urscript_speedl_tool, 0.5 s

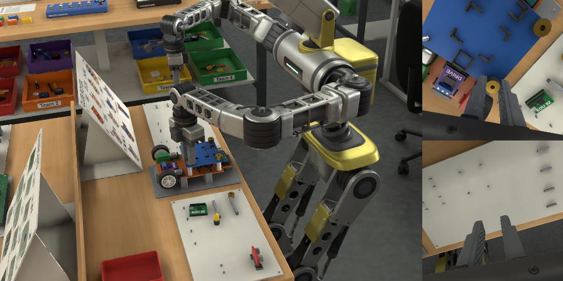R -156 797 1674, 0 100 0, -14 0 99, 23. L -105 858 1295, 0 100 0, 60 0 -80, 18. Base. Camera 948, -2 53 85, 100 5 0

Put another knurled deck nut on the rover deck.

speedl(in_tool([0.000, 0.000, 0.000, 0.00, 0.00, 0.00]), a=5) # right
rq_move(202) # right
speedl(in_tool([0.000, 0.000, 0.000, 0.00, -0.01, 2.03]), a=5) # left
rq_move(255) # left
set_base([0.000, 0.000, 0.000])
